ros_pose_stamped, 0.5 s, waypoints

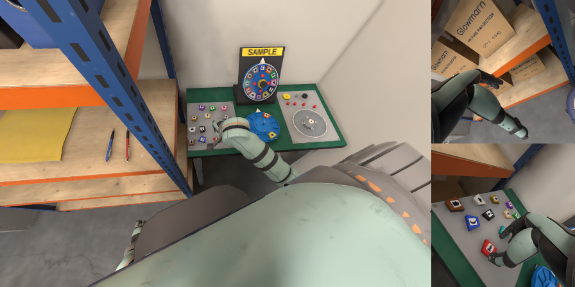R 371 -189 352, 0 -1 -100, 99 -12 0, 20, tips 13 17 104, 13 62 106, 5 36 62. L 177 244 81, 0 0 -100, -100 0 0, 81, tips 13 10 103, 18 -89 104, 3 -90 105. Base. Camera 100 -29 903, 39 -22 -89, -42 -91 4
right_pose: {position: {x: 0.3710, y: -0.1890, z: 0.3519}, orientation: {x: 0.748, y: 0.664, z: -0.003, w: 0.003}}
right_gripper: {position: 0.0199}
right_thumb: {thumb_x: 0.0125, thumb_y: 0.0167, thumb_z: 0.1043}
right_index: {index_x: 0.0132, index_y: 0.0620, index_z: 0.1055}
right_middle: {middle_x: 0.0050, middle_y: 0.0364, middle_z: 0.0619}
left_pose: {position: {x: 0.1769, y: 0.2437, z: 0.0808}, orientation: {x: 0.707, y: -0.707, z: -0.002, w: 0.002}}
left_gripper: {position: 0.0806}
left_thumb: {thumb_x: 0.0127, thumb_y: 0.0104, thumb_z: 0.1033}
left_index: {index_x: 0.0178, index_y: -0.0890, index_z: 0.1043}
left_middle: {middle_x: 0.0034, middle_y: -0.0895, middle_z: 0.1052}
base: {forward: 0.0000, left: 0.0000, turn_left: 0.000}

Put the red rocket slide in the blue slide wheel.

right_pose: {position: {x: 0.3710, y: -0.1884, z: 0.3236}, orientation: {x: 0.737, y: 0.676, z: -0.001, w: 0.002}}
right_gripper: {position: 0.0202}
right_thumb: {thumb_x: 0.0126, thumb_y: 0.0161, thumb_z: 0.1044}
right_index: {index_x: 0.0132, index_y: 0.0618, index_z: 0.1055}
right_middle: {middle_x: 0.0050, middle_y: 0.0365, middle_z: 0.0621}
left_pose: {position: {x: 0.1770, y: 0.2436, z: 0.0808}, orientation: {x: 0.707, y: -0.707, z: -0.002, w: 0.002}}
left_thumb: {thumb_x: 0.0128, thumb_y: 0.0103, thumb_z: 0.1033}
left_middle: {middle_x: 0.0034, middle_y: -0.0895, middle_z: 0.1053}
